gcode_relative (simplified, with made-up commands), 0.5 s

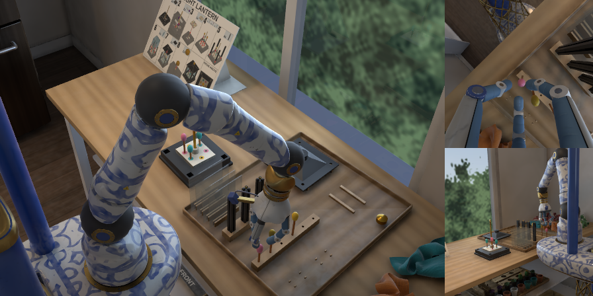R 362 -162 130, -19 4 -98, 93 33 -16, 28, tips 0 -22 147, 19 11 147, -19 11 147. Base. Camera -173 -707 1135, 45 58 -68, 79 -61 0

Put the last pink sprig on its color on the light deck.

G91 G1 X0.5 Y0.7 Z-22.7 A-0.3 B-0.4 C0.0 S28.1
